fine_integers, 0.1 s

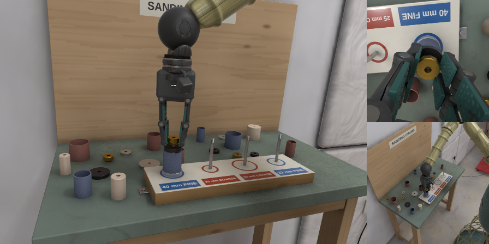R 632 -145 985, 0 0 -100, 71 70 0, 27. Camera 198 245 1180, 69 -67 -27, -68 -73 5
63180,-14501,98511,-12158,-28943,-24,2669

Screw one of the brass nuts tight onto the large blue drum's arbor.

63179,-14445,98485,-18357,-25467,-35,1594
